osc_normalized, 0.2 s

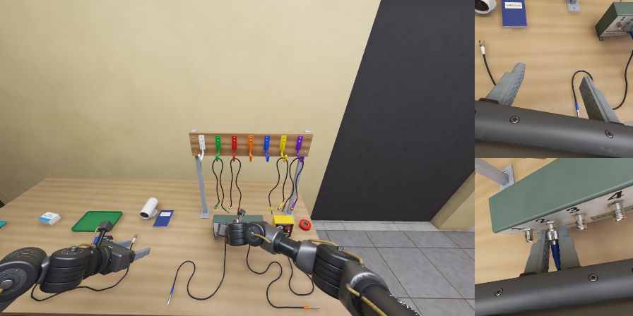R 654 52 73, 59 27 -76, -1 -94 -34, 14. L 492 348 209, 67 -23 -71, -33 -95 0, 75. Base. Head 0 31. Camera 140 1 787, 85 0 -52, 0 -100 0

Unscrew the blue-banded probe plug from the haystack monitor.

[0.000, -0.001, 0.000, -0.046, -0.002, 0.000, 1.00, 0.000, 0.000, 0.000, 0.000, 0.000, 0.000, -0.36, 0.000, 0.000, 0.000, 0.000, 0.000]
